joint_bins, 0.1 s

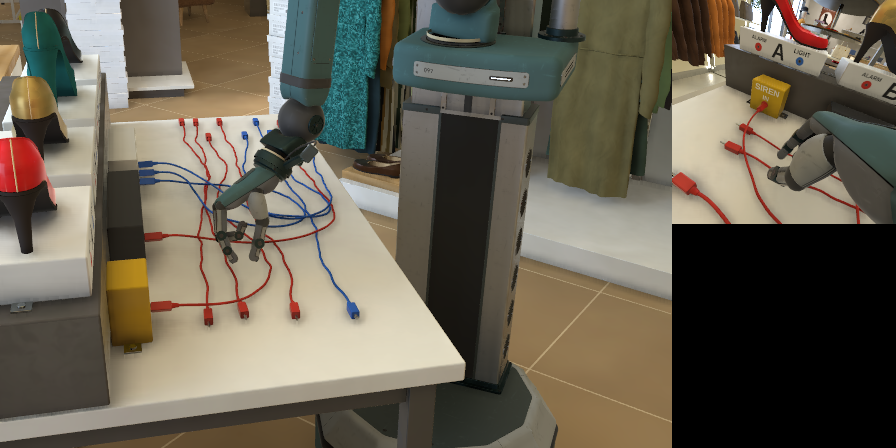R joints 25 56 117 -36 38, 560 -194 55, 34 25 -91, 59 -81 0, 7, tips 15 31 125, 15 62 125, 6 43 74. Torso joints 699. Base. Camera 1583 372 628, -85 -34 -41, -38 93 2

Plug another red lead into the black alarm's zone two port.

128 132 124 128 128 20 128 128 128 128 128 128 128 128 128 128 128 128 128
